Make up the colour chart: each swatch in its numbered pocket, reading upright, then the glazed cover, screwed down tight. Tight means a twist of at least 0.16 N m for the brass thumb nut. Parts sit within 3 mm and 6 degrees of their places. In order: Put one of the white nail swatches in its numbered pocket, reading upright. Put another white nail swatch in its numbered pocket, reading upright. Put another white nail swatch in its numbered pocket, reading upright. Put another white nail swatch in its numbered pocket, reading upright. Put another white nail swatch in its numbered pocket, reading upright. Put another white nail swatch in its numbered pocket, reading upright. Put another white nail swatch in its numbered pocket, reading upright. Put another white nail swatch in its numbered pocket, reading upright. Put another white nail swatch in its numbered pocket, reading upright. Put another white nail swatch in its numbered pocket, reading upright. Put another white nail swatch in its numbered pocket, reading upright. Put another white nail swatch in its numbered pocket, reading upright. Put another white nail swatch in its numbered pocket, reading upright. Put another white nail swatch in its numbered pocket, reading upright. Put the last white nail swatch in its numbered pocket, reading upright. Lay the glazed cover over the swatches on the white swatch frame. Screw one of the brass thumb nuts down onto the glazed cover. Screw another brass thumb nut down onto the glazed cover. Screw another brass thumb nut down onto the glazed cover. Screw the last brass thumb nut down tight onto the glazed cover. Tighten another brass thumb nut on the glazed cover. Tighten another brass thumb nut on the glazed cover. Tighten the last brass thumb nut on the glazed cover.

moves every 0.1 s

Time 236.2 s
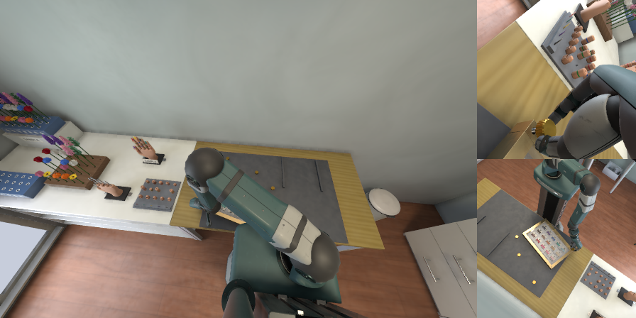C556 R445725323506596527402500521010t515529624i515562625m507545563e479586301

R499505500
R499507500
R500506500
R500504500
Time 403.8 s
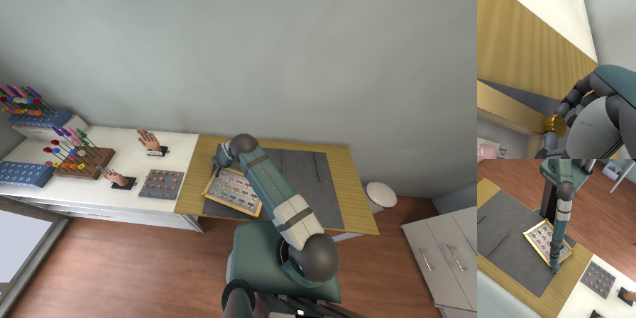C556 R464733394516597517426500567011t517527606i518563608m506543574e503604331

R501500500496508505500t501515494i502488493m501500497
R501500501493515509500t502516493i503487492m501500497
R501500501491519511500t502517492i503485492m500500497
R501499501491520512500t503515493i502486493m500500497
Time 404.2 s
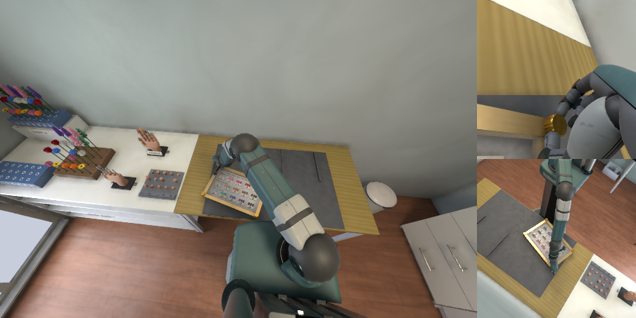C556 R464733394506600505441500581009t515529607i518563607m506543570e503605332

R500500501492521513500t504517492i502485492m500500497
R501500501493521513500m500500497
R501500501494520514500m500500497
R501501501495519513500m500500497
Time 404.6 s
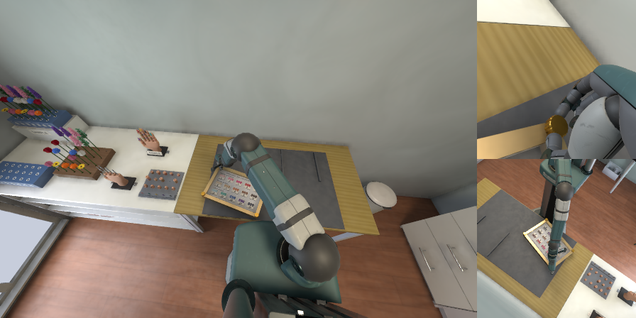C556 R463733393488599496467500594009t513529607i518563608m506543566e504605332

R501501501497512509500
R501501501499505504500t508516492m500501498
hold
hold
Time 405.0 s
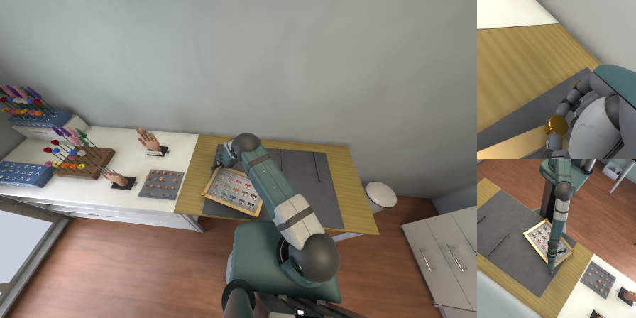C556 R463733393482598495474500597009t513529607i518563608m506544564e504605332

Rt506513494i502488494m500501499
Rt502504498i501496498m500499500
Rt500499500i500501500m500499501
Rt499496501i499503500
Rt499495500i499505500
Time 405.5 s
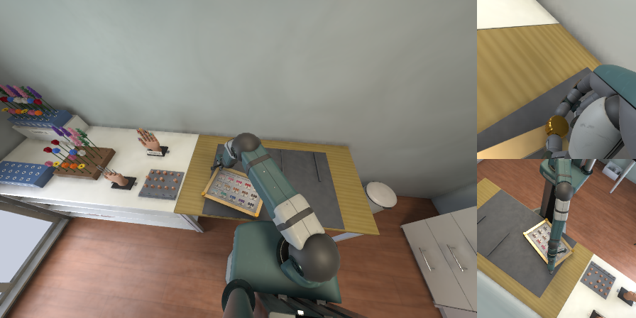C556 R463733394482598495474500597012t512527607i518565608m506543564e505605332

hold
Ri500502500
Rt500499500
Rt500499500
hold
R500500499500498498500
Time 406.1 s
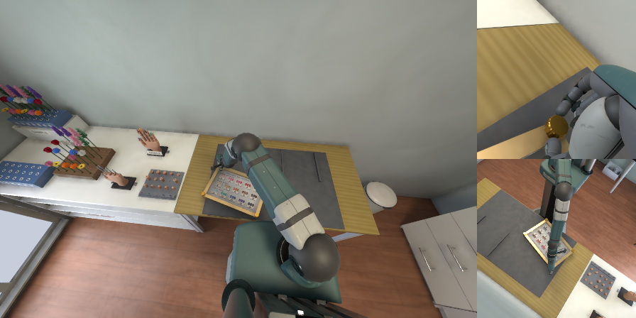C556 R464733394482598495474500597017t512524607i517568608m506543564e505605332

R500500499504484489500
R499499500509470480500
R499499500514462475500t501501500i500501500m500500501
R499499500516462477500t503501500m500500505
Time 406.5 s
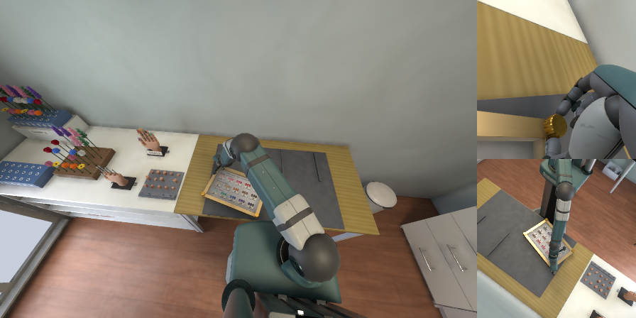C556 R464733394509599508437499578017t512524607i517568608m506543565e504604332

R500500499511475485500t504501500m500500506
R500500500505490494500m500500506
R500500500t503501500m500500505
Rm500500504
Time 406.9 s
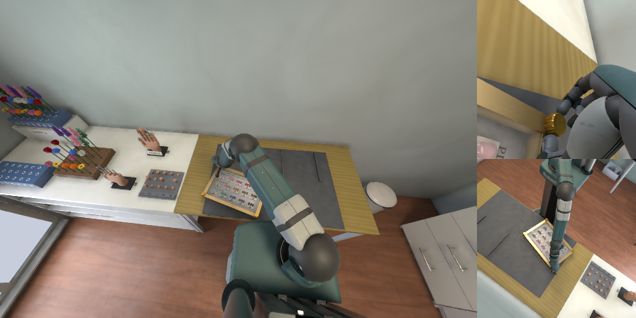C556 R465733394516597517426500567016t516525607i517569608m506543572e503604331

Rt502505500i501495500
Ri500495500
R499500499i500495500
Rt500498499i500495500
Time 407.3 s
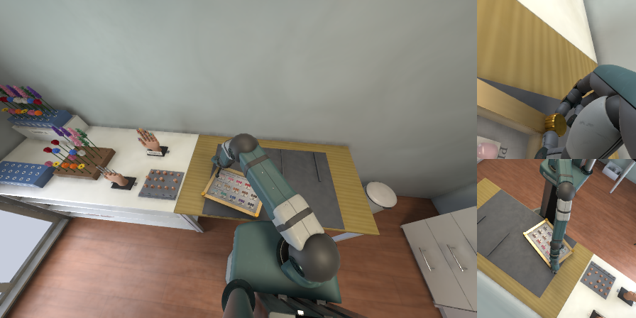C556 R464733394515597517426500567011t517528607i518564608m506543574e503604331

Rt500500499i501497499
Rt501507497i502492496m500500498
R501500500499501501500t501514494i502488493m500500497
R501499500496508504500t501509497i501492496m500500497
